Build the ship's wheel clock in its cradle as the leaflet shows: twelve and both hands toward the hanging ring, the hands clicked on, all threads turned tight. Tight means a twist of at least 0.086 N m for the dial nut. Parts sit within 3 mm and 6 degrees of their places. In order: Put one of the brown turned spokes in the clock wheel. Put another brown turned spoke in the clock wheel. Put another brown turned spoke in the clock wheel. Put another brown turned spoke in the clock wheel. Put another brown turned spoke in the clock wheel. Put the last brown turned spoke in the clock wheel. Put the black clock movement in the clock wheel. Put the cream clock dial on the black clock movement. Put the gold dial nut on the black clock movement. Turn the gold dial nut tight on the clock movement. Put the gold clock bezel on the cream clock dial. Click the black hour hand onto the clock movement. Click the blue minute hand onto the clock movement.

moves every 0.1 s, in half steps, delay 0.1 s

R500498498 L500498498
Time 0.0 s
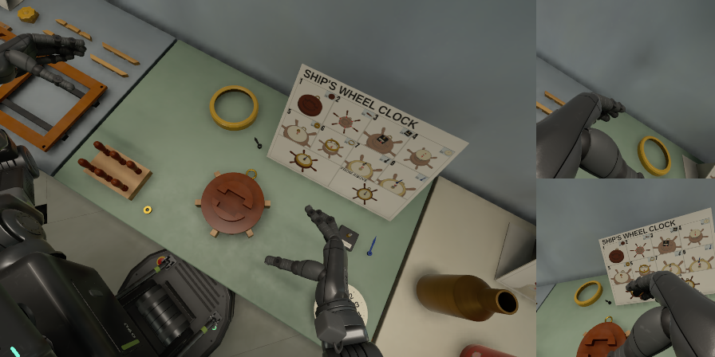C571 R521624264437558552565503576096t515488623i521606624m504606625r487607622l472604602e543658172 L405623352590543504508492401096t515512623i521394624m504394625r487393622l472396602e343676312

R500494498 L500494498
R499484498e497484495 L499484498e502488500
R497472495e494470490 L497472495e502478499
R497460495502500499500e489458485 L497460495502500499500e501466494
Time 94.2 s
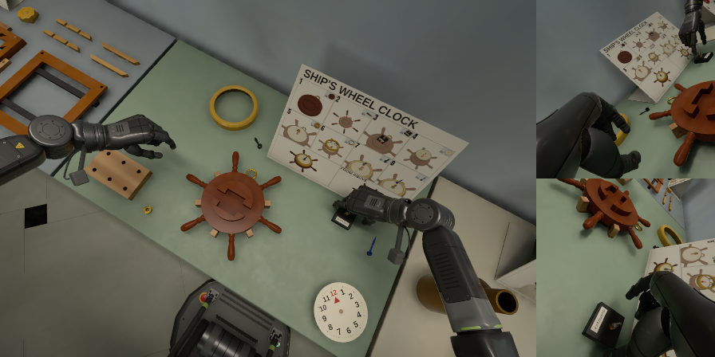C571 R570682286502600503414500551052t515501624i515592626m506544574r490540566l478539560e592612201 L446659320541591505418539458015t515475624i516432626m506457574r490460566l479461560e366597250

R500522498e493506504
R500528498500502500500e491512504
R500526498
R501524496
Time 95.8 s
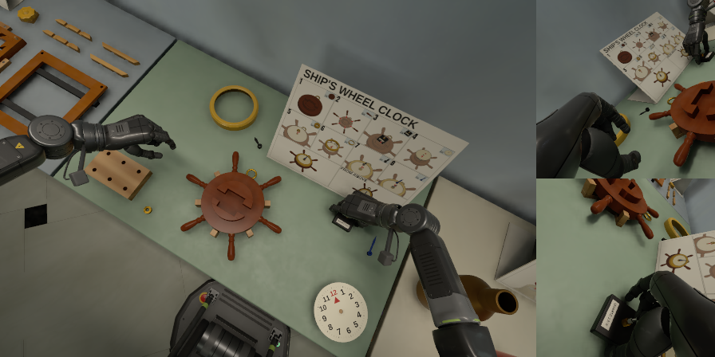C571 R570693286502600504415500552043t515507624i515587626m506544574r490540566l478539560e588617203 L446659320541591505418539458015t515475624i516432626m506457574r490460566l479461560e366598250

Rt500504500i500496500
Rt500504500i500496500
Rt500499500i500496500
Ri500496500
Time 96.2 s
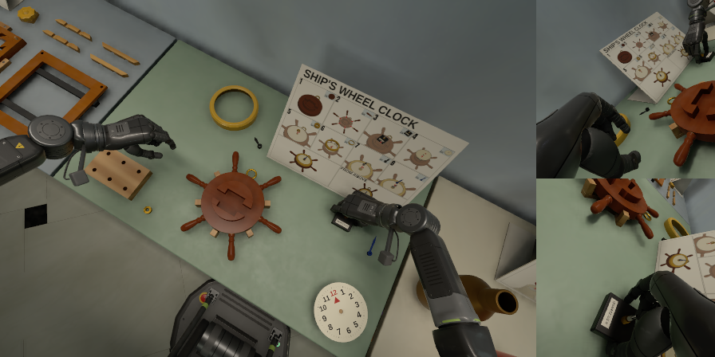C571 R570693286502600504415500552037t515511624i515582626m506544574r490540566l478539560e588617203 L446659320541591505418539458015t515475624i516432626m506457574r490460566l479461560e366598250

Ri500495500
Ri500495500
Ri500495500
Rt500505500i500496499
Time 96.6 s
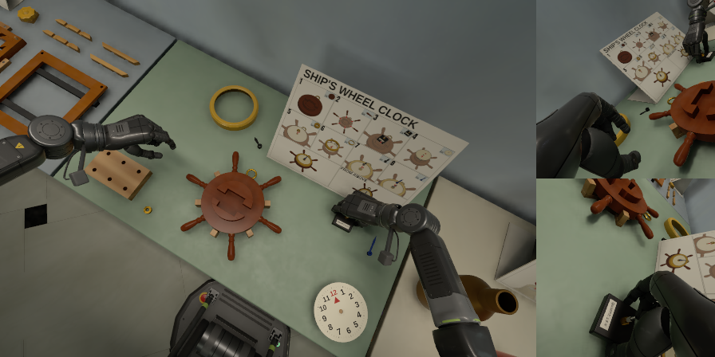C571 R570693286502600504415500552038t515508624i515577626m506544574r490540566l478539560e588617203 L446659320541591505418539458015t515475624i516432626m506457574r490460566l479461560e366598250

Rt500512499i501491498m500500497r500500497l500500498
Rt501519498i502485497l501500497
R500496498t501519498i502484497m500500497r500500497
R500488498t501519498i502482497m500500497r500500497l501501497
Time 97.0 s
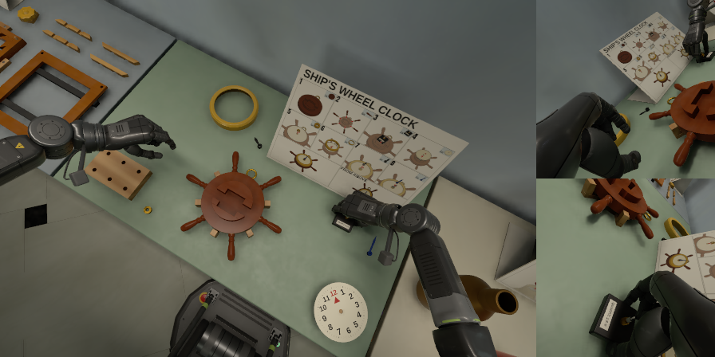C571 R570693286502600504415500552035t515510624i516576625m506544572r490540564l479539558e588617203 L446659320541591505418539458015t515475624i516432626m506457574r490460566l479461560e366598250

R497476497m500500497r500500497
R477466492500498502500m500500497r500500497l500500498
R451462490499494504500m500500497r500500497l500500498
R427462486501492504500e514482495
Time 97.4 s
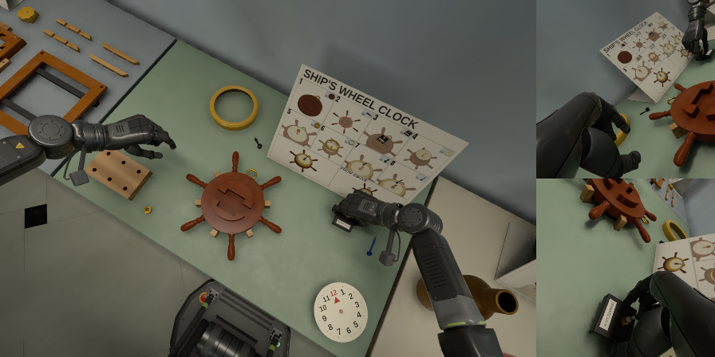C571 R565687285501600503414499550035t515510624i516576625m506544568r490540560l479540554e591615201 L446659320541591505418539458015t515475624i516432626m506457574r490460566l479461560e366598250

R411462484501490504500m500500497r500501497l500501498e510482500
R404462487501490504500e502484507
R402464488499492504500m500500497l500501498e494488515
R403468492499494504500m500501498r499501499e488488522
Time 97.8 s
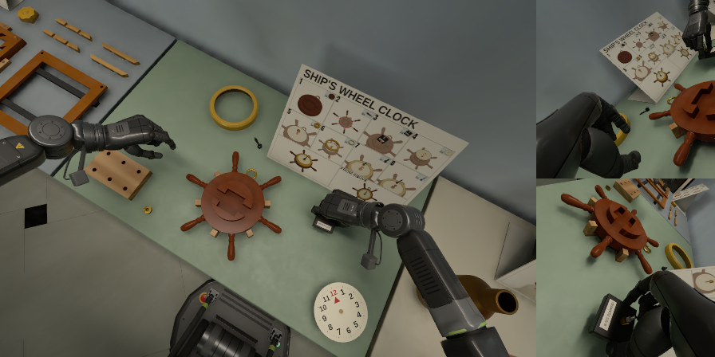C571 R545679283498600504411497545035t515510624i516576625m506544564r491541557l479541552e592611202 L446659320541591505418539458015t515475624i516432626m506457574r490460566l479461560e366598250

R402470496499494504500e481490528
R401474500e475488533
R398476504r500502499l500501499e468486539
R399480508e460488544
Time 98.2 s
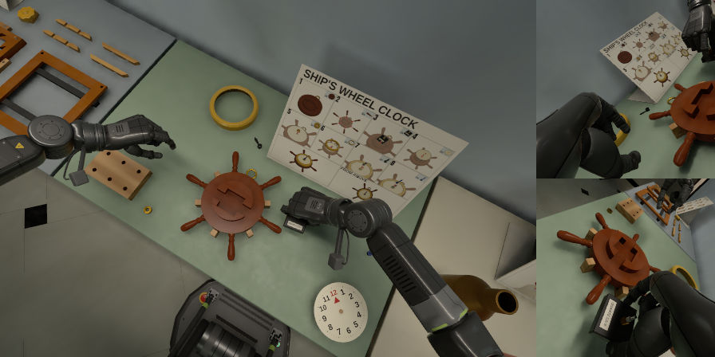C571 R526675283496600503409495542035t515510624i516576625m506545563r490542557l478541551e587609209 L446659320541591505418539458015t515475624i516432626m506457574r490460566l479461560e366598250

R398482514502502500500e451488548
R401488519500506498500
R402492523501508496500
R402500529501510494500
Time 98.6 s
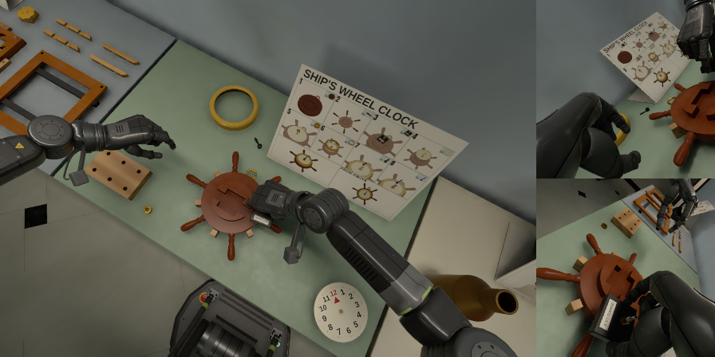C571 R502672287498600503411497545035t515510624i516576625m506545563r490543556l478542551e575606219 L446659320541591505418539458015t515475624i516432626m506457574r490460566l479461560e366597250

R409504533501510494500
R436512523501508496500e434520525
R471520509e462534505
R494516500e482526500
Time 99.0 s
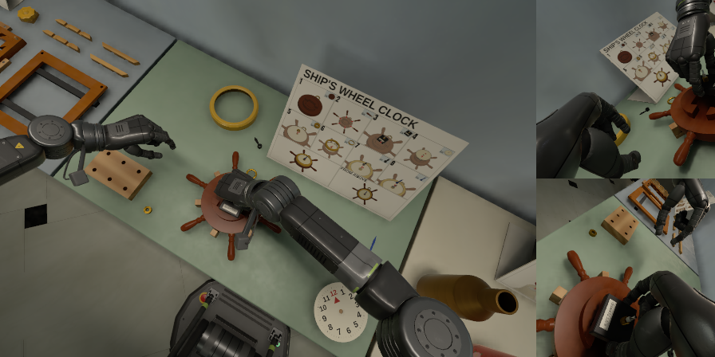C571 R488674292501600503413500550035t515510624i516576625m506545563r490543556l478542551e561610225 L446660320542591505418540458015t515475624i516432626m506457574r491460566l479461560e366597250

Re491508502
hold
hold
R500498506502508499500e494504500
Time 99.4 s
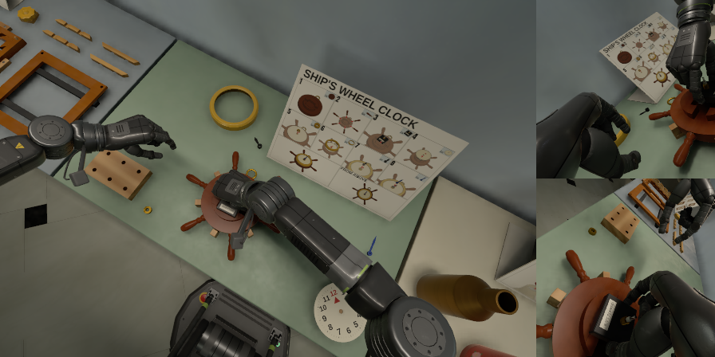C571 R488676292501600503413499550035t515510624i516576625m506545563r490543556l478542551e561611225 L446659320541591505418539458015t515475624i516432626m506457574r491460566l479461560e366597250

R501500513505514497500t502519498
R500500508504510499500e489512501
R501500502e493516496
R502502499500502500500e495512497
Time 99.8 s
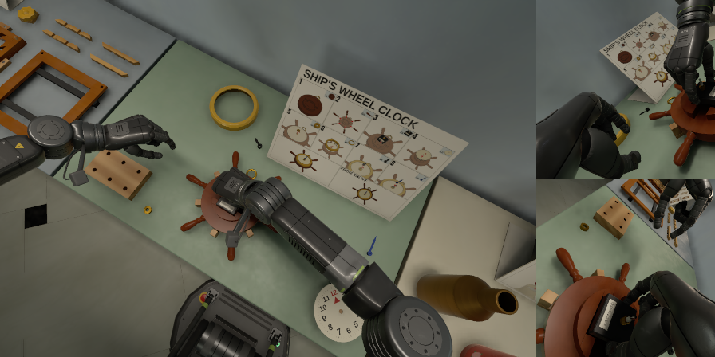C571 R488676295502600505417499556035t516510624i516576625m506545563r490543556l478542551e560613224 L446660320542591505418540458015t515475624i516432626m506457574r490460566l479461560e366597250

hold
hold
hold
R499496496500498500500
R499498496
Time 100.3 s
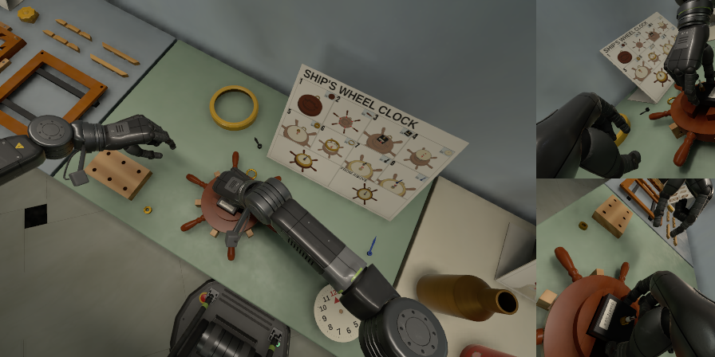C571 R488677295503600505417499556035t516510624i516576625m506545563r490543556l478542551e560613224 L446659320542591505418540458015t515475624i516432626m506457574r491460566l479461560e366597250

R501502496
R501506496
R500506498
R500506498
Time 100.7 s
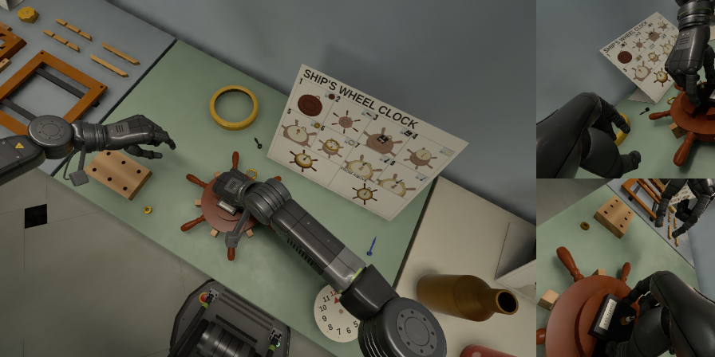C571 R488678294503600505417499556035t516510624i516576625m506545563r490543556l478542551e559614224 L446659320541591505418539458015t515475624i516432626m506457574r491460566l479461560e366597250

hold
hold
R501492496
R501482496
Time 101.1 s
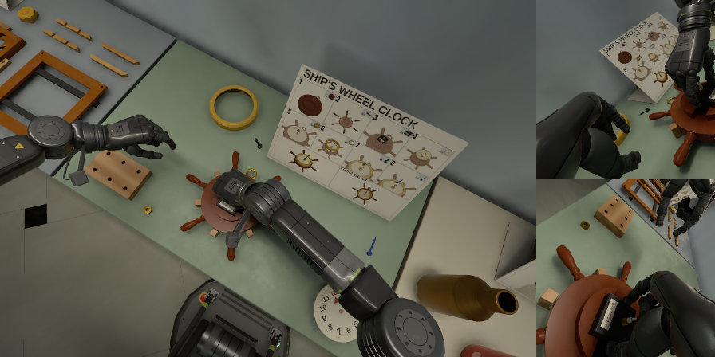C571 R488678295503600505417499555035t516510624i516576625m506545563r490543556l478542551e559614224 L446659320541591505418539458015t515475624i516432626m506457574r490460566l479461560e366597250

R500482498
R502490499
hold
hold
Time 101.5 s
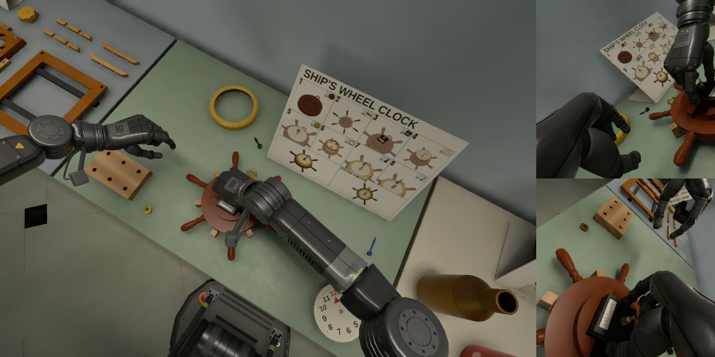C571 R488676294503600505417499556035t516510624i516576625m506545563r490543556l478542551e560613224 L446659320542591505418540458015t515475624i516432626m506457574r491460566l479461560e366597250

R500498498501498502500
R500500498
R502504499502498500500
R500508498
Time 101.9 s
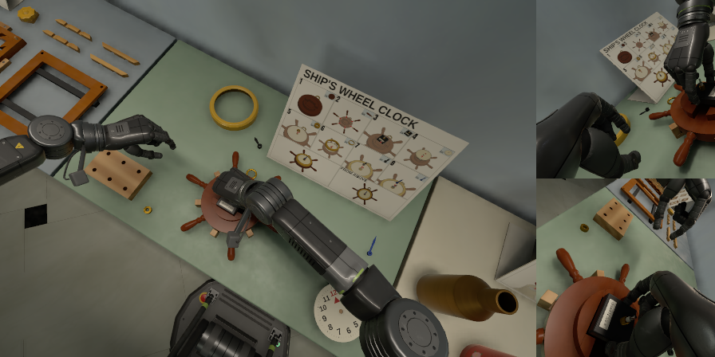C571 R488677295502600506416498554035t516510624i516576625m506545563r490543556l478542551e560614224 L446659320541591505418539458015t515475624i516432626m506457574r490460566l479461560e366597250

R500510498
R500510498
hold
hold
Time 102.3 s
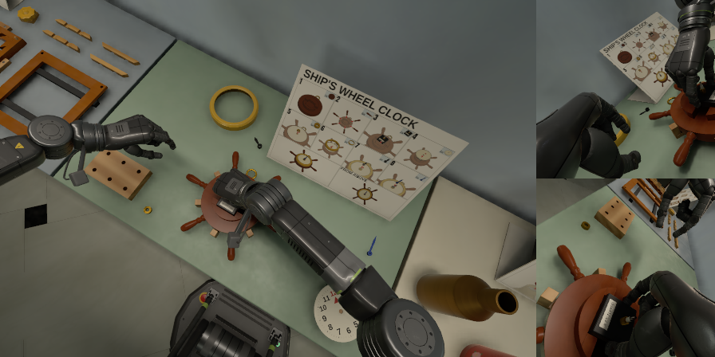C571 R488678295502600506416498554035t516510624i516575625m506545563r490543556l478542551e560615223 L446659320541591505418540458015t515475624i516432626m506457574r490460566l479461560e366597250

hold
R501510496
R501516496
R503524497
R503530497t501515499i501488498
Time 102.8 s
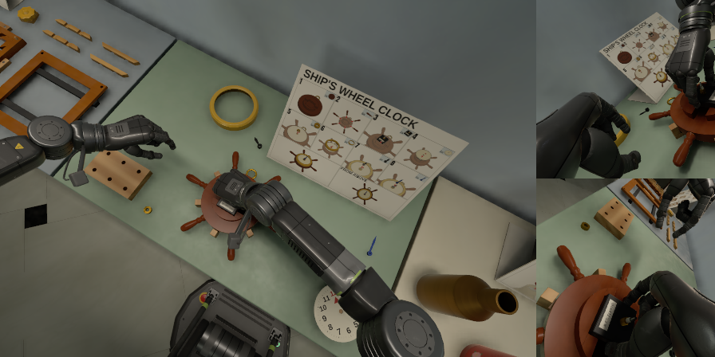C571 R487679295500600508416496554036t516509624i515574625m506545563r490543556l478542551e559616223 L446659319541591505418540458015t515475624i516432626m506457574r490460566l479461560e366597250

Rt500506500i500496500
Rt500501500i500502501
Rt501501500i501503501
Rt501501500i501505501
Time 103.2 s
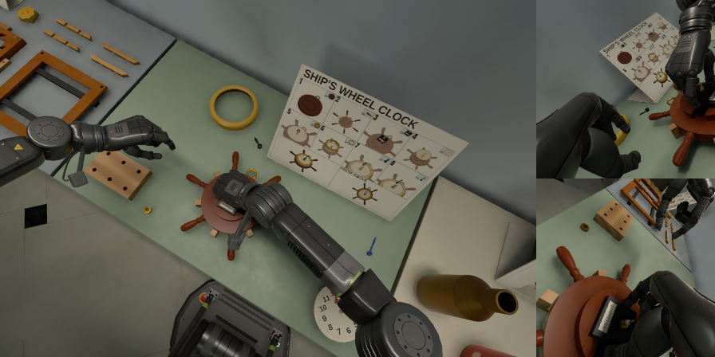C571 R487679295499600509416495554039t516505624i515573624m506545563r490543556l478542551e559616223 L446659319542591505419540458015t515475624i516432626m506457574r490460566l479461560e366598250

R507528496t501501500i501506501
Rt500498500i501512501m500500502r500499501l500499501
Rt499495500i501520501m500499505r500500503l501497503
Ri501523501m500500506r500499505l500499504
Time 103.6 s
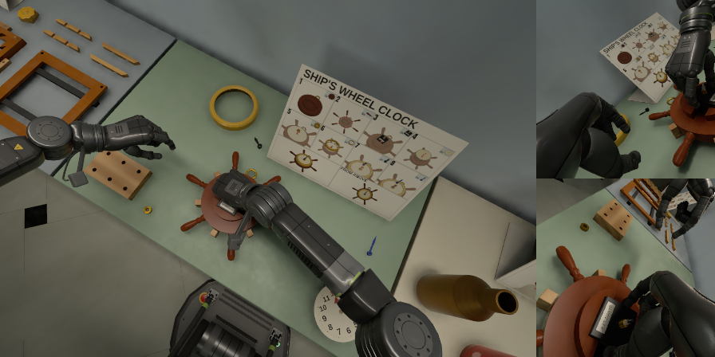C571 R487679295499600509416495554042t516502624i515574623m506544565r490543557l478541552e559616223 L446659319542591505418540458015t515475624i516432626m506457574r490460566l479461560e366598250

Rt499498500i501526501m500500506r500497505l501498504
Rt499502500i501528500m500500506r500498505l501499505
Rt500504500i502529499r500499505
Ri502525497m500499503l500501503
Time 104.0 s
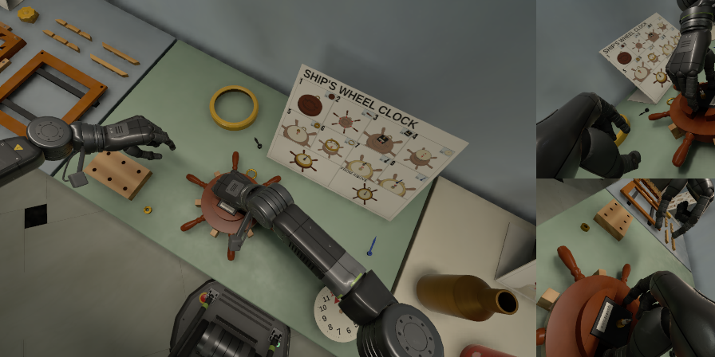C571 R487679294499600509416495554052t515502624i515594625m506544573r490540564l479539558e559617223 L446659319542591505418540458015t515475624i516432626m506457574r491460566l479461560e366598250

Ri501511498l500500502
Ri499494501r500500501
Rt499505500i498486502
Rt499505501i499486502
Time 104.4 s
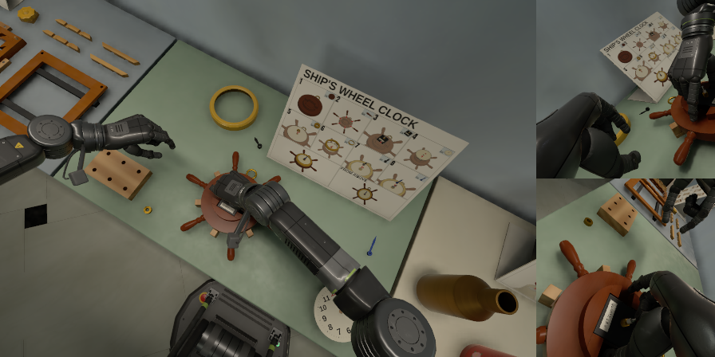C571 R487682294502600506416498554053t515502624i516597625m506543574r490540566l479539560e558617223 L446659320542591505418540458015t515475624i516432626m506457574r490460566l479461560e366597250

Rt499506501i499493502
Rt500511500i499490501m500500498r500500499l500500499
Rt501517500i500485501m500500497r500500497l501500497
Rt501519499i500483500m500500497
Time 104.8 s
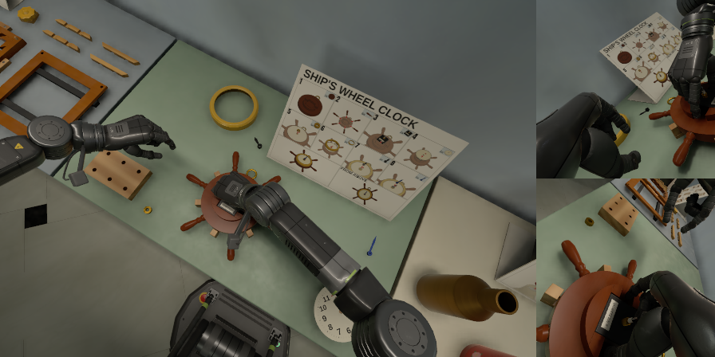C571 R488682294502600506416499554039t515510624i516584627m506543572r490540564l479539558e558617223 L446659320541591505418540458015t515475624i516432626m506457574r491460566l479461560e366597250

Rt501516499i500489499m500500497r500500497l501501497
Rt500512499i499495499m500500497r500500497l501500497
Rt500508499i499501499m500500497r500500497l500500498
Rt500506500i499503500m500500497r500500497l500500498
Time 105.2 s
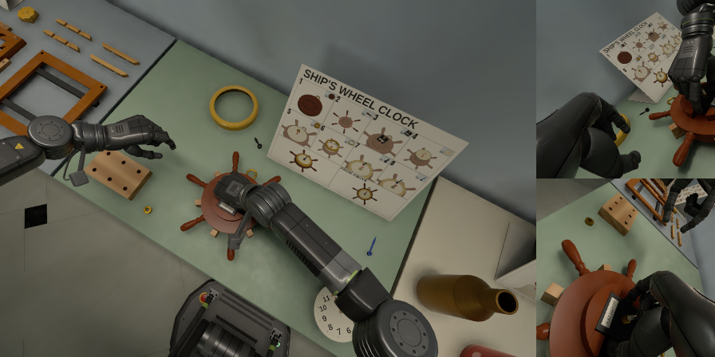C571 R488682294502600506416499554035t515511624i516579626m506544569r490540561l479539555e558617223 L446659320541591505418540458015t515475624i516432626m506457574r490460566l479461560e366597250

R500498500t500503500i499505500m500500497r500501498l500501499
R500480500t500502500i499506500m500500499l500501500
R500460500i499506500m500500501r500501501l500501501
R501446502t500502500i499504500m500500503r500500502l500500502
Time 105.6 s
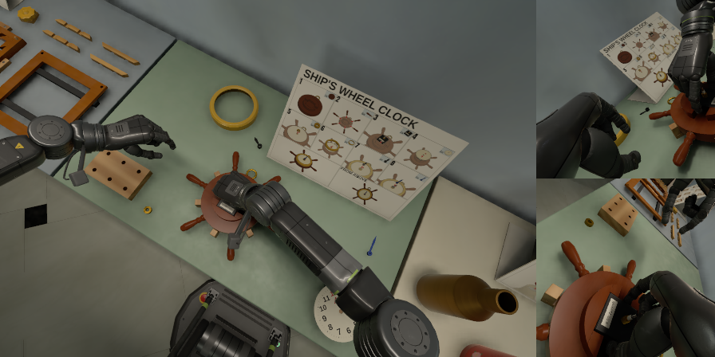C571 R488679294502600506416499554039t515510624i516584626m506544567r490541559l479540554e559615223 L446659320542591505418540458015t515475624i516432626m506457574r490460566l479461560e366597250

R502442500t500497500m500500506r500499503l500499502e512468509
R500436498t500493500i500504499m500500506r500500502l500500502e514462510
R501432496i500503500r500500502l500500502e512464509
R503454497r500500502l500500502e507476506
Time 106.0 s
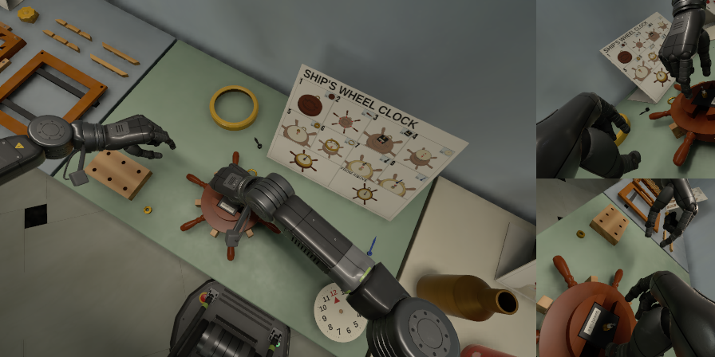C571 R488665295502600506416498554046t515505624i515589625m506544574r491541563l478540557e563608225 L446659320542591505418540458015t515475624i516432626m506457574r490460566l479461560e366597250

R502480499r500499503
Rr499500502l500500502
Rr499500502
Rr500500501 B499501500
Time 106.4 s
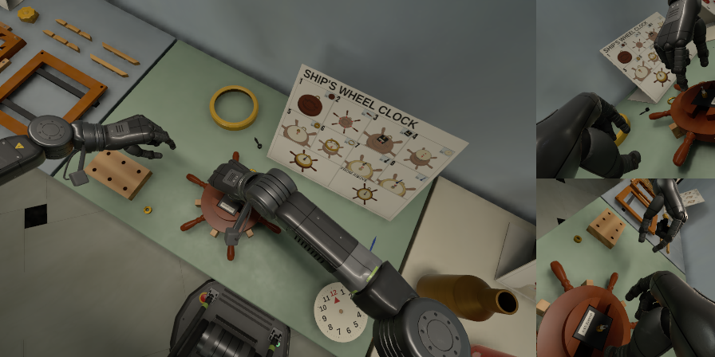C571 R488664295502600506416498554047t515504624i515589626m506544574r490540565l478540559e563607225 L446659320541591505418539458015t515475624i516432626m506457574r491460566l479461560e366597250

Rl501499501 B492506499
B481515499
B469525498
B463530498
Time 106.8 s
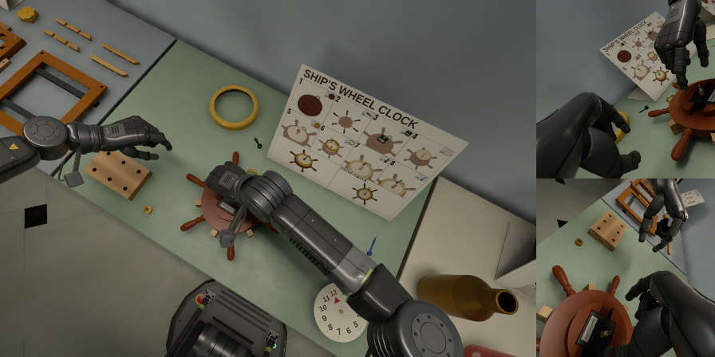C571 R478664290501600506416498555047t515504624i515589626m506544574r490540566l479539560e554607222 L437659316541591505418539458015t515475624i516432626m506457574r490460566l479461560e358597247

B464529498
R500498498 B471523499
B483513499
hold
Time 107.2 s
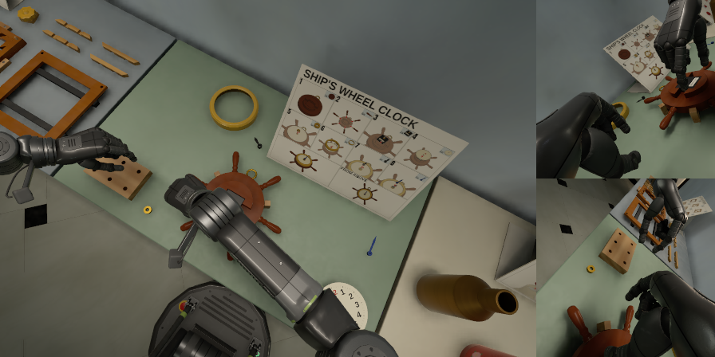C571 R464663284503600506416499555047t515504624i515589626m506544574r490540566l479539560e541607215 L422659310542590505419540458015t515475624i516432626m506457574r490460566l479461560e343597241

hold
hold
hold
hold
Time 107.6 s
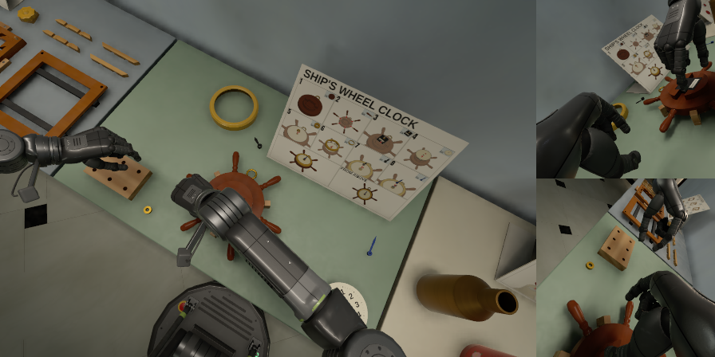C571 R467664286501600506417498555047t515504624i515589626m506544574r490540566l479539560e541607215 L426659311541591504418539458015t515475624i516432626m506457574r490460566l479461560e344597242

hold
hold
hold
hold
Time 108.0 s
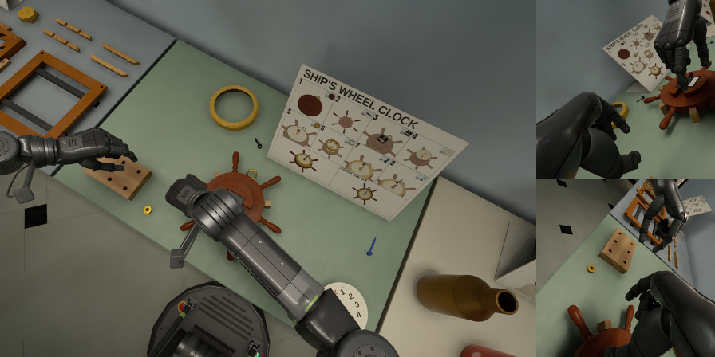C571 R466664285502600506416498555047t515504624i515589626m506544574r490540566l479539560e541607215 L424659311542591505418540458015t515475624i516432626m506457574r490460566l479461560e344597242

hold
R521496489501512511500t500504500i500499499 L536502472489494493500t500503500i500497500
R544496480503522521500t500509500i500493499 L572506444478490488500t500509500i500491500
R558496475503528528500t500511500i500489500 L592508430474488487500i499491500
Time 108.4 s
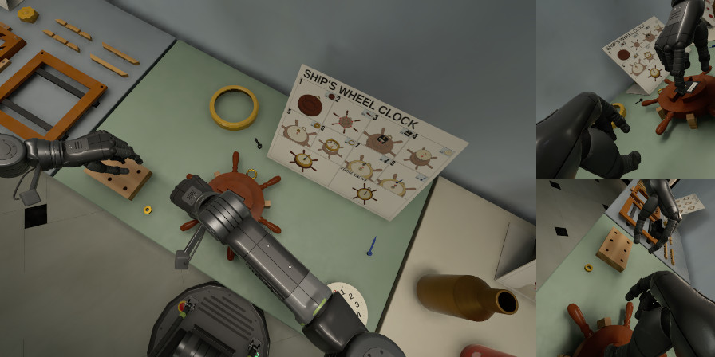C571 R470664284495600507422492562042t515508624i515587625m506544574r490540566l479539560e548609211 L432661305545589499421539452020t515478624i516429626m506457574r491460566l479461560e344598242

R558496475503528530500t500504500i500496500l500500499 L594506430476486488500
R555498477501528527500t501508500i501492500m500500498r500501498l500501498 L592510430477484486500
R551500478502526525500t500502500i500497500m500499500r499500500l500501500 L584510436476486488500
R537498482501518519500t500502500i500496500m500499500 L563508454482490491500
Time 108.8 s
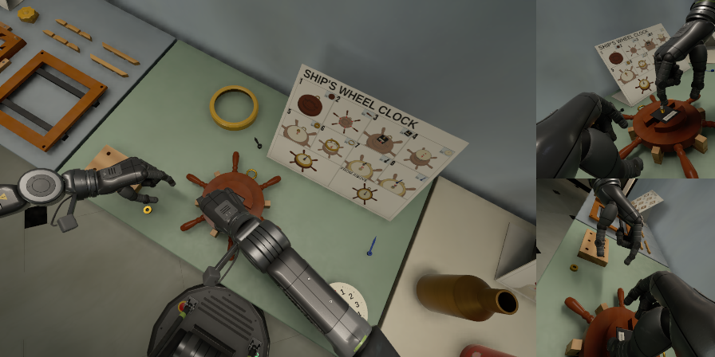C571 R482664279475596513441475577028t515517624i515577625m506543574r490540565l479540559e560616198 L453663290555583488432536436029t515484624i515423626m506457574r490460566l479461560e347601245

R526498488501512513500t500509499i500490499m500500498r500500499l500500499 L543504469489492493500
R519498490501510511500t500499500i500501500m500501501r500500501l500499500 L531504475493494496500
R519500488500508508500t500498500i500503500r500500501 L529502474495496497500
R521498491500508508500m500500502r500500501 L529500476495496497500
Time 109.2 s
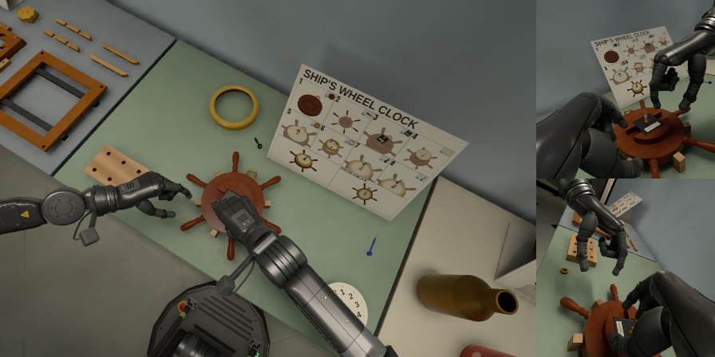C571 R486663277470594515448471580027t515518624i515576625m506544574r490540566l478539559e564619192 L459664285558580486435535432029t515484624i515423626m506457574r490460566l479461560e351600250

R521498491500508508500 L531502475493494496500
R533500483501514515500 L547506462489492495500
R547500477501522521500e529520441 L570512443483486492500e547512545
R561502470501526527500 L585518432482482491500e562530548
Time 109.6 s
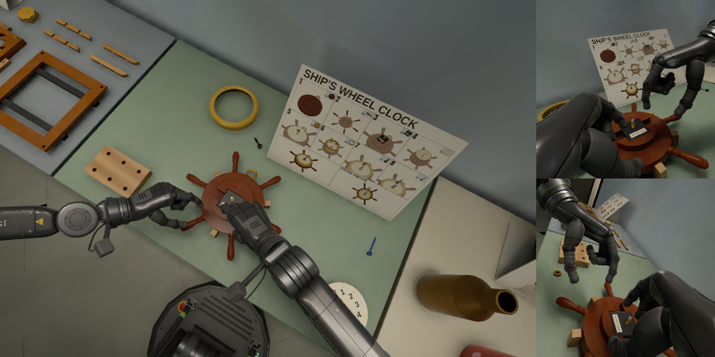C571 R494663274460590520463465586029t515517624i515577625m506543574r490540566l478539559e569622183 L472666276564575483443531423029t515484624i515422626m506457574r491460566l479461560e358600258

R565502469501526529500 L588518429481482493500
R568504467499528529500 L586520427481482493500
R570504466499528529500 L586522427481480493500
R573506464500526527500 L585522431483480494500e593572517
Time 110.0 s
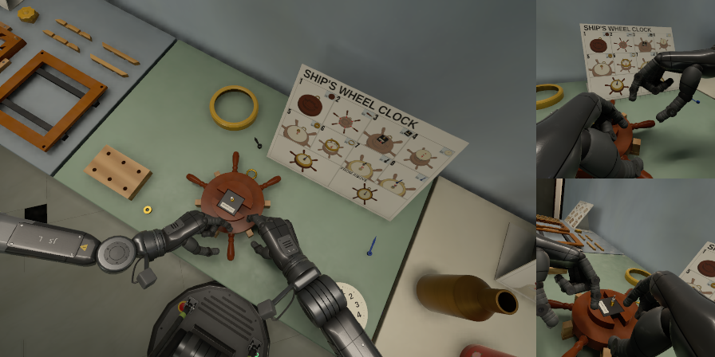C571 R506664268448581528486460591029t515516624i515577625m506543574r490540566l478539559e574627166 L488670263569570482455523414029t515484624i515422626m506457574r490460566l479461560e373613265

R576506461498526526500 L588522429484480496500e600574511
R583510457495526528500 L585522431486478497500e604580495
R588514454495524530500 L586524429486478497500e608584479
R579512458496520526500 L575520438488480499500e596572472
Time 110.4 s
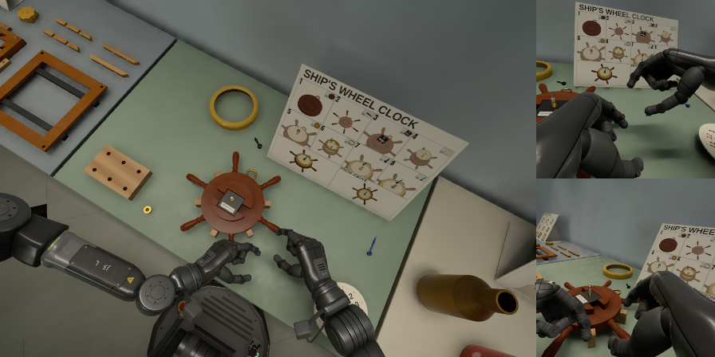C571 R523666260439570536511463592029t515516624i515577625m506543574r490540566l478539559e580622151 L507675248574566485469514406029t515484624i515422626m506457574r490460566l479461560e395629264

R568510467496516517500 L557516452492484500500e578554470
R559510471495512513500 L547514460494486500500e565544471
R555510470493508513500 L545516460494486500500e566542465
R565516461490508514500 L558522450492480500500e582548450
